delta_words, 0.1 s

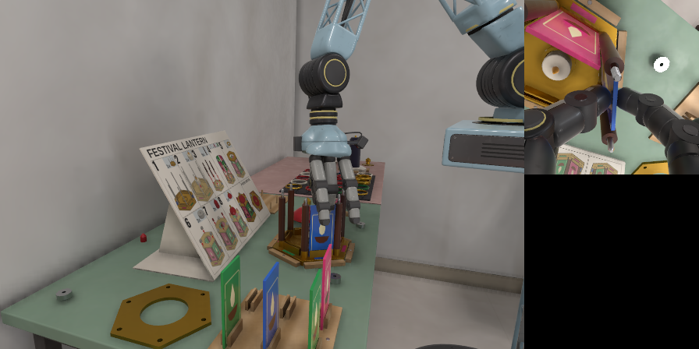R 134 226 714, 1 99 -11, 16 -11 -98, 2, tips 0 -13 176, 30 95 176, 0 13 178, -30 95 177. Camera 357, 0 21 98, 100 0 0

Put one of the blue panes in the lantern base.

R left 3 up 18 near 3 cw 1 open 6t500494500i500502499m500504500r500502499
